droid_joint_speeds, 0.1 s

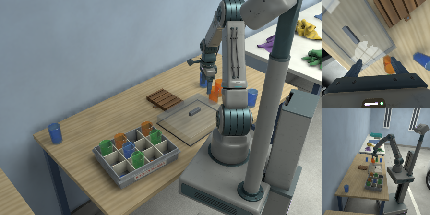R joints 59 29 6 112 -4 39 -92, 331 -379 143, 0 0 -100, 66 -75 0, 84. Torso joints 600. Base. Camera -216 977 1076, 41 -69 -59, -86 -51 -1

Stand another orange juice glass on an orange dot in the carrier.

[0.22, 0.33, -0.02, -0.58, -0.07, 0.26, -0.36, 0.23, 0.000, 0.000, 0.000, 0.00]
